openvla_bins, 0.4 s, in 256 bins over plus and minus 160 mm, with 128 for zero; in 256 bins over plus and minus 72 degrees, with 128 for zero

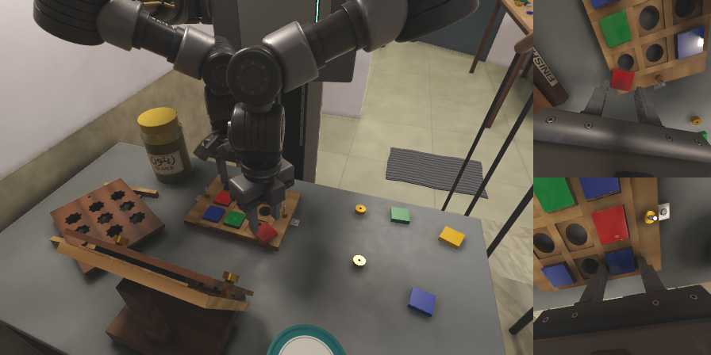R -77 6 749, 4 76 64, -93 -21 30, 49. L -4 82 599, 4 76 65, 79 -42 45, 42. Base. Camera 517, -4 -76 -65

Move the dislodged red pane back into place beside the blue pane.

127 115 117 128 128 128 113 128 139 139 128 128 128 97 128 128 128
